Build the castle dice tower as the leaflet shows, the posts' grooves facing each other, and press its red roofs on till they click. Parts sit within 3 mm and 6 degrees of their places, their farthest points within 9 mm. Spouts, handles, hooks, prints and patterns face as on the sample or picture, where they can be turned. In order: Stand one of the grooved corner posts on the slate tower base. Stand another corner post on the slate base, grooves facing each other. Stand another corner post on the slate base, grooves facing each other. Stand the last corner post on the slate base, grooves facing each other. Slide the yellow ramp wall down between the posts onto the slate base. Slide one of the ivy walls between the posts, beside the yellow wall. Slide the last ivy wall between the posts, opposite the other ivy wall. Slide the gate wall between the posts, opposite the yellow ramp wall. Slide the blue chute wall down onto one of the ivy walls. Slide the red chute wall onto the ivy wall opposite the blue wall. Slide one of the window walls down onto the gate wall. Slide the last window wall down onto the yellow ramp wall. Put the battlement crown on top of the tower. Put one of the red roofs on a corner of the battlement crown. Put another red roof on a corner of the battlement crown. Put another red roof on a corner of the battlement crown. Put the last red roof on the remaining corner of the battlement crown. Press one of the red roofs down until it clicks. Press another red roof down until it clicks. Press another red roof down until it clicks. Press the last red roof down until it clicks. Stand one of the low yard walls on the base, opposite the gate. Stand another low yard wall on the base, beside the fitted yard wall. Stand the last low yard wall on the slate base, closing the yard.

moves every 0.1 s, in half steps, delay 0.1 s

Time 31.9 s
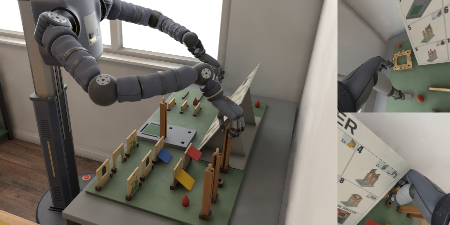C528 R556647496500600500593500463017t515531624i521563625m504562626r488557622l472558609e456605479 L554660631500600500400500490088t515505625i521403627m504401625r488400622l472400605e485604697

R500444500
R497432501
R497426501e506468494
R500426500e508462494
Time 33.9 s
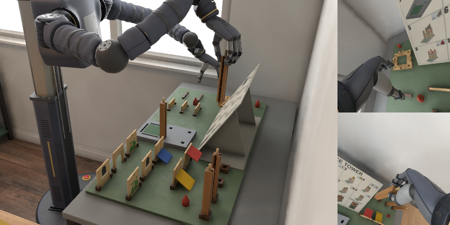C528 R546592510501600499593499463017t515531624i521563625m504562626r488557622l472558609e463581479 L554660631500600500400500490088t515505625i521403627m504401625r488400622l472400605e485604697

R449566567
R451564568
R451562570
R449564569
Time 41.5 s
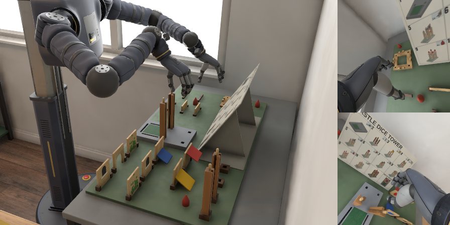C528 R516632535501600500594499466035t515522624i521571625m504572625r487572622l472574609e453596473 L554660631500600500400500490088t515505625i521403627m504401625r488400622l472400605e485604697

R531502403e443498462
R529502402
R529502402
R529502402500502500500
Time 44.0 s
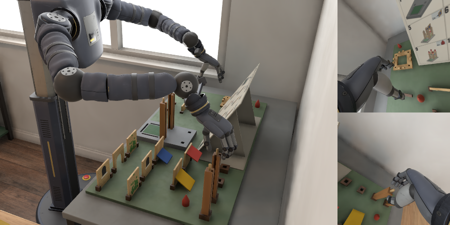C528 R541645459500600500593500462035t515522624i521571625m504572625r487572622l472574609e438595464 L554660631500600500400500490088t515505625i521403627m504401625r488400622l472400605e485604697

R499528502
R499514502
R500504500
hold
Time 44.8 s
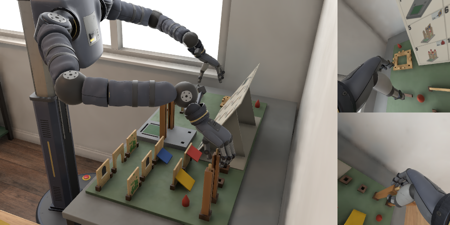C528 R541649459500600500593500462026t515526624i521567625m504567625r487566622l472569609e438596465 L554660631500600500400500490088t515505625i521403627m504401625r488400622l472400605e485604697

Ri500496500m500496500r500494500l501495500
Rt500504500i500496500m500495500r500494500l500495500
Rt500504500i500496500m500495500r500494499l500495500
Rt500499500i500495500m499500500r500494499l500495500
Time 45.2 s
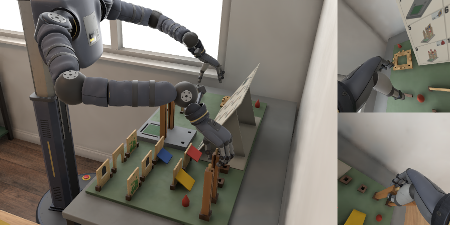C528 R541649459500600500593500462020t515528625i521563625m504562626r487558622l472562609e438596464 L554660631500600500400500490088t515505625i521403627m504401625r488400622l472400605e485604697

Rt500503499i500499499m500500499r500499500l500497500
Rt501511497i500497499m500498499
Rt502518495i500494498m500496499
Rt501517495i500492497m500495498
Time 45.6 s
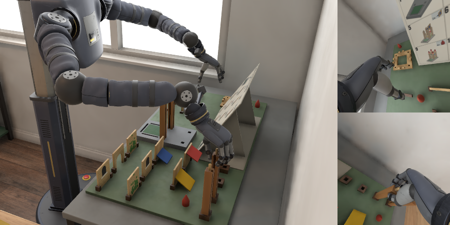C528 R541649459500600500593500462018t516531624i521563625m504563625r487558622l472560609e438596465 L554660631500600500400500490088t515505625i521403627m504401625r488400622l472400605e485604697

Ri499490497m500493498l500499500
Rr500499500
hold
hold
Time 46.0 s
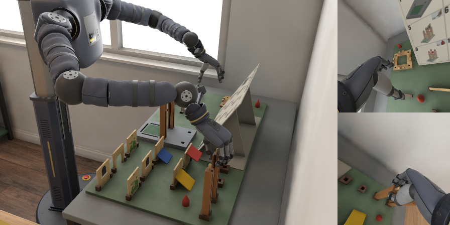C528 R541649459500600500593500462017t515531624i520563625m504563626r487557622l472559609e438596464 L554660631500600500400500490088t515505625i521403627m504401625r488400622l472400605e485604697

R500482500
R499462504
R497444516500506500500
R496436530500514500500
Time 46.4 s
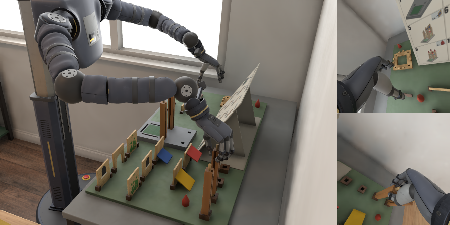C528 R541642460500600500592500460017t515531624i520563625m504563626r487557622l472559609e437594464 L554660631500600500400500490088t515505625i521403627m504401625r488400622l472400605e485604697

R493444551500526500500
R490458571500534500500e517488506
R490468579499536502500e530490512
R492472580499538502500e537492517
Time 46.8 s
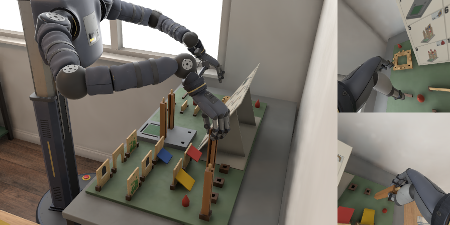C528 R539632474500600500580500440017t515531624i520563625m504563626r487557622l472559609e441592465 L554660631500600500400500490088t515505625i521403627m504401625r488400622l472400605e485604697

R490476579500538500500e547500524
R490476579500538500500e551502530
R490476579499538502500e557500537
R490476579499538502500e562496542
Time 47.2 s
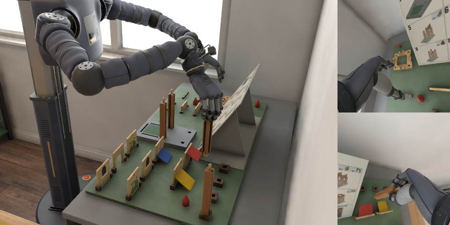C528 R536626493501600499556499417017t515531624i520563625m504563626r487557622l472559609e451592471 L554660631500600500400500490088t515505625i521403627m504401625r488400622l472400605e485604697

R489478581502538501500
R490482579502538501500e558492547
R492494580501536503500e556470547
R492506580499536502500e552444545
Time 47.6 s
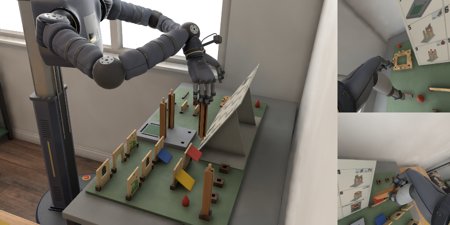C528 R534623509500600500534500406017t515531624i520563625m504563626r487557622l472559609e464588481 L554660631500600500400500490088t515505625i521403627m504401625r488400622l472400605e485604697

R490518579499538502500e552436552
R489528576500538500500e547446554
R489532576500538500500e544462562 Le499500502
R490534577502538501500e544474570 Le499498502
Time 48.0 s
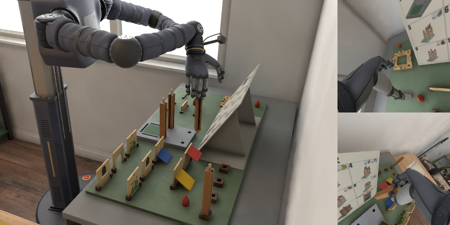C528 R531630528500600499502499400017t515531624i520563625m504563626r487557622l472559609e475577494 L554660631500600500400500490088t515505625i521403627m504401625r488400622l472400605e485604697

R490534577502538501500t500515496m501493497e540486573
R490534577500538500500e537496576
R489534576500536500500e532504574
R489532570500534500500e523506567
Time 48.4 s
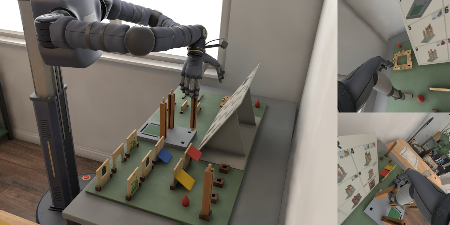C528 R529636543500600499477499403017t515530624i520563625m504562625r487557622l472559609e482575511 L554660631500600500400500490088t515505625i521403627m504401625r488400622l472400605e485604697

R493524552500526500500e517502555
R497514535502516501500e510494537
R497508516502508501500
hold
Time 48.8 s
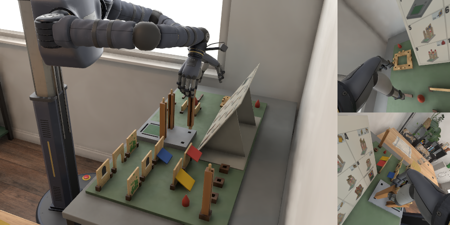C528 R527641552499600499463499407017t515530624i520563625m504562625r487557622l472559609e485575520 L554660631500600500400500490088t515505625i521403627m504401625r488400622l472400605e485604697

hold
hold
hold
hold
hold
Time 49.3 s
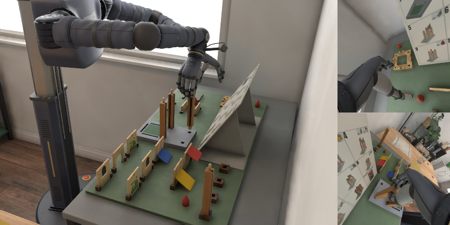C528 R527640552500600499463499407017t515530624i520563625m504562625r487557622l472559609e485575519 L554660631500600500400500490088t515505625i521403627m504401625r488400622l472400605e485604697

R500508500500498500500
R501516498502496501500e501496503
R501516498e499490502
R500512500500498500500e502492507
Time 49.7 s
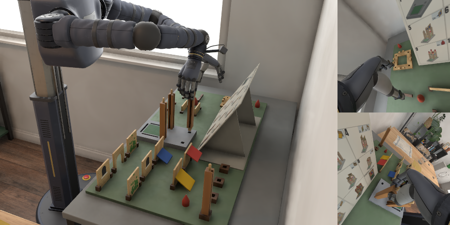C528 R527643551499600500464500407017t515530624i520563625m504562625r487557622l472559609e485575520 L554660631500600500400500490088t515505625i521403627m504401625r488400622l472400605e485604697

R500508500e503492510
R500504500e501490504
R498504499e501490504
R498504499e499492502
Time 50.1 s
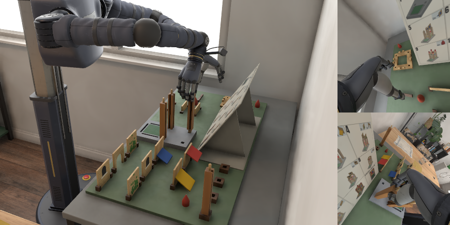C528 R527645552499600500465499406017t515530624i520563625m504562625r487557622l472559609e485573521 L554660631500600500400500490088t515505625i521403627m504401625r488400622l472400605e485604697

R500504500e499496502
R500504500
R500506500
R500508500
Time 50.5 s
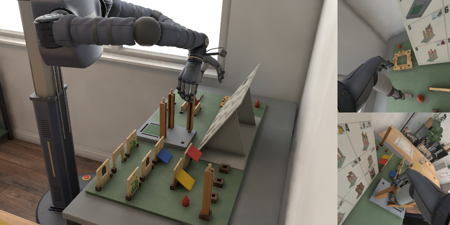C528 R527646551499600500465499406017t515530624i520562625m504562625r487557622l472559609e485572522 L554660631500600500400500490088t515505625i521403627m504401625r488400622l472400605e485604697

hold
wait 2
R500512500t500517494i500490497m500493497
R498518499t500518494
R498520499
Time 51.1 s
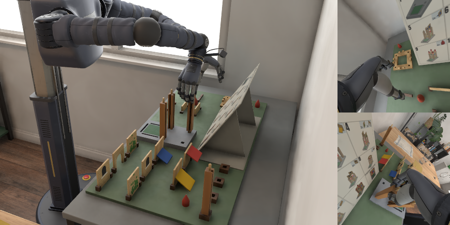C528 R527647551499600500465499406017t515531624i520562625m504562625r487557622l472559609e485573522 L554660631500600499400500490088t515505625i521403627m504401625r488400622l472400605e485604697

R500522500i500490497
R500522500500500500500
R500520500
hold
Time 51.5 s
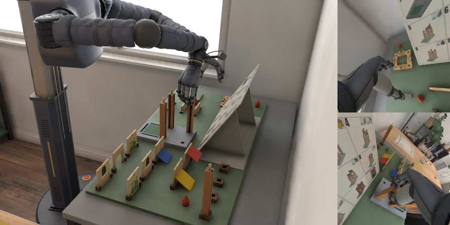C528 R527649551500600499465499406017t514531624i521562625m504562625r487557622l472559609e485575522 L554660631500600499400500490088t515505625i521403627m504401625r488400622l472400605e485604697

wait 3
Rt502517495m500492497
hold
hold
R498506499500500500500
R500502500t502513496i500492498m500494498
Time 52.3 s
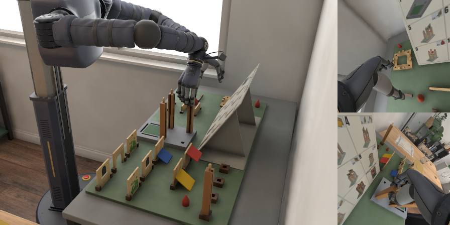C528 R527649552500600499465499406017t514531624i521562625m504562625r487557622l472559609e485575522 L554660631500600499400500490088t515505625i521403627m504401625r488400622l472400605e485604697

R500502500t500505499i500497499m500498499
Rt500499500i500501500m500501500r500501500l500501500
Rt500498500i500502500m500502500r500503500l500503500
Rt500497500i500503500m500503500r500504500l500504500
Rt500496500i500504500m500504500r500505500l500505500
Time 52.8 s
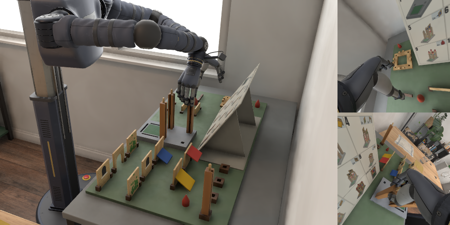C528 R527649552500600499465499406021t514528624i521564625m503564625r487559622l472561609e485575522 L554660631500600500400500490088t515505625i521403627m504401625r488400622l472400605e485604697

Rt500494500i500506500m500506500r500512500l500509500
Rt501496500r500509500l500510500
Ri500503500m501503500r500508500l500508500
R500498500
